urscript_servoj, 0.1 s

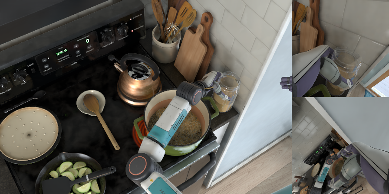R joints 68 36 -22 117 -95 80 -81, 466 -38 413, -17 94 -29, 95 7 -30, 93, tips 15 -10 122, 21 103 119, 4 105 123, -13 105 119, -28 101 98. L joints 60 40 -50 85 80 -45 46, 661 89 147, 1 -79 -62, -100 1 -3, 87, tips 19 4 123, 17 -100 120, 3 -96 123, -12 -95 119, -28 -95 102. Torso joints 435. Camera -179 405 1330, 55 0 -84, 3 -100 2
servoj([1.1900, 0.6266, -0.3809, 2.0339, -1.6497, 1.4025, -1.4056]) # right
rq_move(0) # right
set_thumb([0.015, -0.010, 0.122]) # right
set_index([0.021, 0.103, 0.119]) # right
set_middle([0.004, 0.105, 0.123]) # right
set_ring([-0.013, 0.105, 0.119]) # right
set_little([-0.028, 0.101, 0.098]) # right
servoj([1.0552, 0.6959, -0.8727, 1.4892, 1.3881, -0.7785, 0.8027]) # left
rq_move(16) # left
set_thumb([0.019, 0.004, 0.123]) # left
set_index([0.017, -0.100, 0.120]) # left
set_middle([0.003, -0.096, 0.123]) # left
set_ring([-0.012, -0.095, 0.119]) # left
set_little([-0.028, -0.095, 0.102]) # left
set_torso([0.435])

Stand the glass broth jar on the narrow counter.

servoj([1.1918, 0.6270, -0.3802, 2.0353, -1.6489, 1.4035, -1.4035]) # right
servoj([1.0270, 0.6946, -0.8794, 1.4803, 1.3905, -0.7486, 0.7788]) # left
rq_move(57) # left
set_thumb([0.023, -0.042, 0.117]) # left
set_index([0.018, -0.078, 0.124]) # left
set_middle([0.005, -0.082, 0.122]) # left
